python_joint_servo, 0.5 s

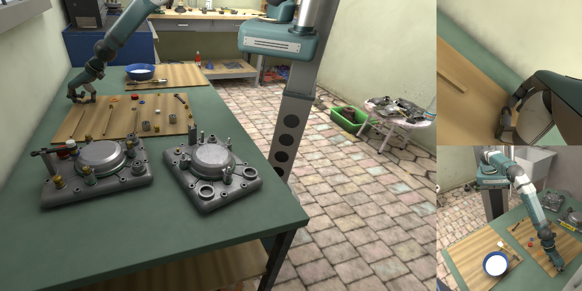R joints -29 83 52 6 0, 697 377 805, 4 2 -100, 87 49 4, 7, tips 17 30 106, 18 60 108, 6 43 74. Torso joints 747. Base. Camera -83 996 1251, 25 -77 -59, -94 -35 6
arm.servo_j([-0.514, 1.457, 0.899, 0.098, 0.002])
arm.gripper.move(0.007)
arm.move_thumb(0.017, 0.030, 0.106)
arm.move_index(0.018, 0.060, 0.108)
arm.move_middle(0.006, 0.043, 0.074)
torso.move(0.747)
base.move(0.000, 0.000, 0.000)

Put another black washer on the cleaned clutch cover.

arm.servo_j([-0.514, 1.437, 0.921, 0.095, 0.002])
arm.gripper.move(0.003)
arm.move_thumb(0.017, 0.032, 0.106)
arm.move_index(0.019, 0.058, 0.106)
arm.move_middle(0.006, 0.043, 0.071)
